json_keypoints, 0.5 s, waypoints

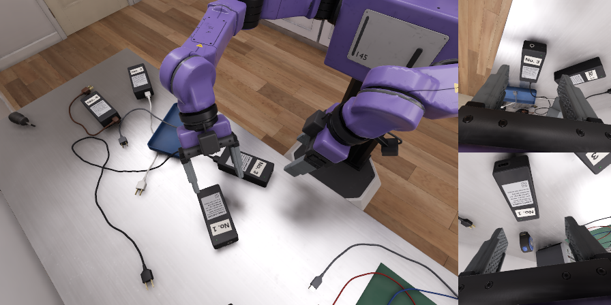R 691 -86 134, 23 44 -87, -89 45 -1, 84. L 547 11 156, 13 -40 -91, 95 30 0, 71. Camera 826 115 594, -36 -41 -84, -69 72 -6
{"right": {"points": [663.2, -138.9, 238.2, 737.5, -108.8, 135.0, 644.9, -62.5, 133.8]}, "left": {"points": [532.1, 59.5, 265.2, 590.6, 24.6, 156.5, 504.1, -2.7, 156.5]}}

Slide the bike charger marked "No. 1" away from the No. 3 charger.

{"right": {"points": [652.1, -139.8, 255.1, 725.8, -109.2, 151.6, 632.9, -63.3, 150.9]}, "left": {"points": [531.8, 59.5, 265.2, 590.4, 24.6, 156.5, 503.9, -2.7, 156.5]}}
